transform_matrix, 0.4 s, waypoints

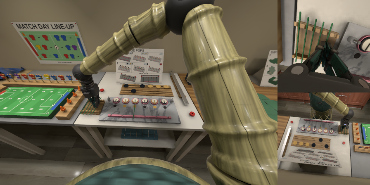R 543 303 42, 1 0 -100, -1 -100 0, 3. Camera 135 4 502, 75 3 -66, 4 -100 0
matrix: 1.000 -0.008 0.005 0.543 -0.008 -1.000 -0.001 0.303 0.005 0.001 -1.000 0.042; gripper: 0.003

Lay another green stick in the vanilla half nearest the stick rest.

matrix: 1.000 -0.008 0.005 0.537 -0.008 -1.000 -0.001 0.255 0.005 0.001 -1.000 0.077; gripper: 0.000
